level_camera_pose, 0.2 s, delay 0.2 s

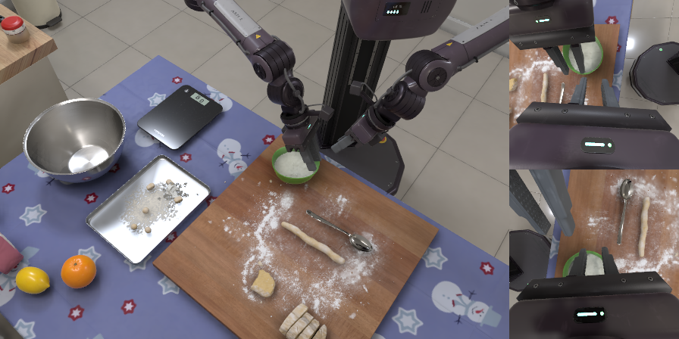R 154 900 652, 39 86 -33, -44 -14 -89, 27. L 217 864 678, -50 86 10, 57 24 79, 26. Camera 1019, 0 82 57, 100 0 0
R538725413539586467456486411027 L554716420450586510557524579026

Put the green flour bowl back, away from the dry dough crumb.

R534724433540585466470477407027
